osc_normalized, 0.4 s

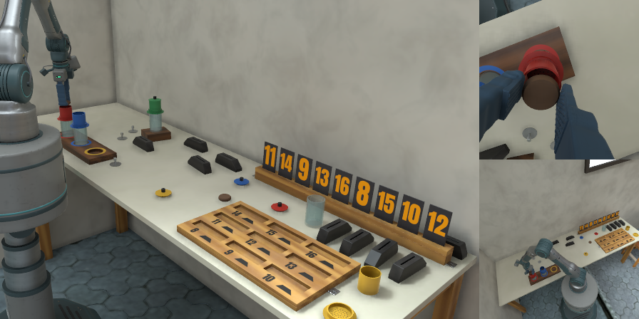R 334 442 180, 7 12 -99, 50 86 14, 42. Base. Camera -262 -1631 740, 55 75 -37, 81 -58 3

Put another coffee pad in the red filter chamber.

[0.002, 0.009, -0.040, 0.000, 0.000, 0.000, 0.14, 0.000, 0.000, 0.000]
